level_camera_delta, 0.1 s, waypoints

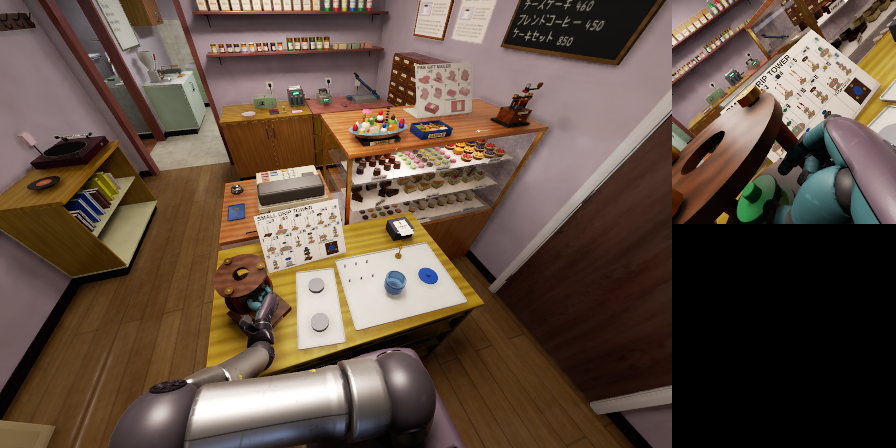R -293 739 409, -73 27 62, 64 -3 77, 15, tips 15 26 124, 15 68 125, 6 43 74, -10 40 66, -21 39 59. Base. Camera 978, 0 70 72, 100 0 0

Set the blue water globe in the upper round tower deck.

R526497479500500501499t500500500i500500500m501500500r500500500l501500499 B500500500
